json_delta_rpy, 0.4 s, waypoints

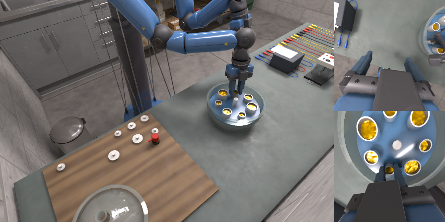R 608 22 86, 14 -10 -98, -59 -81 0, 26. L 508 209 184, 39 0 -92, 0 -100 0, 94. Base. Camera 850 -601 663, -49 44 -75, 71 70 -5

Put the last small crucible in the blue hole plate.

{"right": {"position": {"x": 0.3, "y": 0.0, "z": -1.3}, "rotation": {"roll": 0.1, "pitch": 0.5, "yaw": 0.0}, "grip": 0.44}, "left": {"position": {"x": 0.3, "y": -0.1, "z": -0.2}}, "base": {"forward": 0.1, "left": 0.1, "turn_left": 0.0}}
